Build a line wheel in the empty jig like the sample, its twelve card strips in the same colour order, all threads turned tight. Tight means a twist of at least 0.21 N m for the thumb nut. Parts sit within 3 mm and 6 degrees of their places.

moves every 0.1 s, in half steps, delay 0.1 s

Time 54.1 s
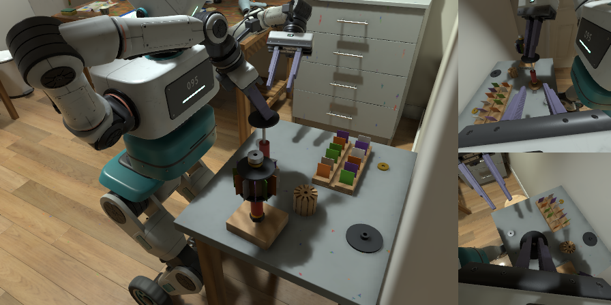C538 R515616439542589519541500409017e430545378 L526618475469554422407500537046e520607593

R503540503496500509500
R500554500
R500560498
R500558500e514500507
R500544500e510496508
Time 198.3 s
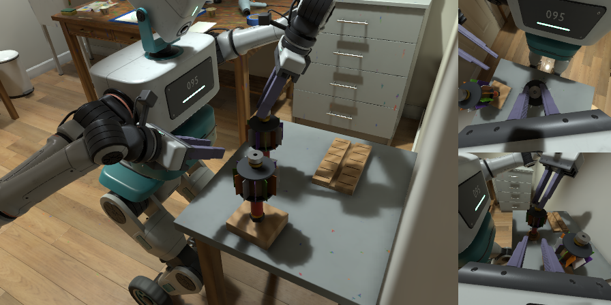C538 R484618410560554558570499428036e376612358 L511614439458591503507500600029e550582505

hold
hold
hold
hold
hold
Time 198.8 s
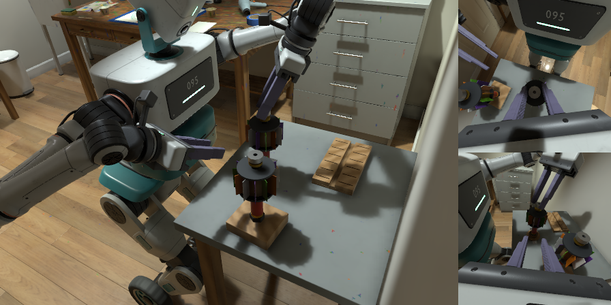C538 R484618410560554558570499428036e376612358 L511614439458591503508500600044e550582505

hold
hold
L502500498500480492500
L505502495502456481500
L507504494505432468500
L507504496512414460500e473428527
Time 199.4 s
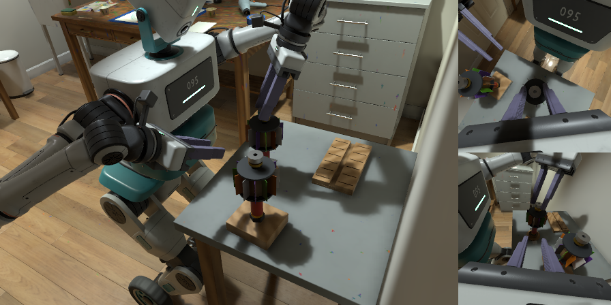C538 R484618410560554558570499428036e376612358 L512614438471596494477499597044e549576510

L506504501520404461500e458418503
L507502503524400468500
L505502503518396482500
L503500503510390492500
L500500502504386499500e471460507
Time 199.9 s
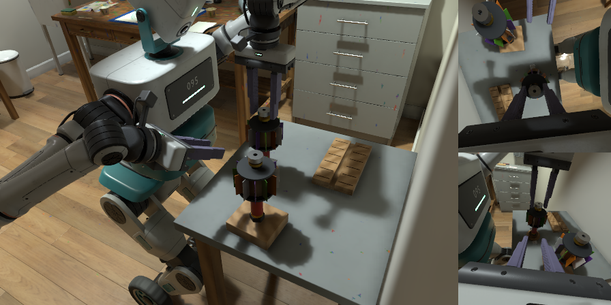C538 R484618410560554558570499428036e376612358 L513615439500600500407500537044e539559509

L500500500500386500500
L500500500500388500500
R500500500 L500500500500388500500
L500498500500386500500e467464509
L500498500500386500500
